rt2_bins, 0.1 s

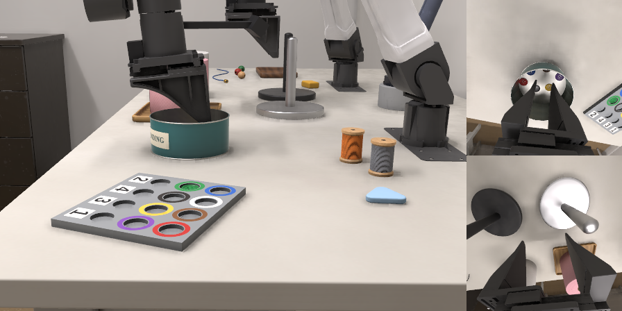R 271 16 114, -2 1 -100, -2 100 1, 75. L 386 344 48, -10 -1 -99, -12 99 0, 28. Camera 341 1063 193, 1 -96 -27, -100 -1 1

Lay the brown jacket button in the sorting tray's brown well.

0 128 128 128 128 128 128 0 123 128 120 128 128 129 162
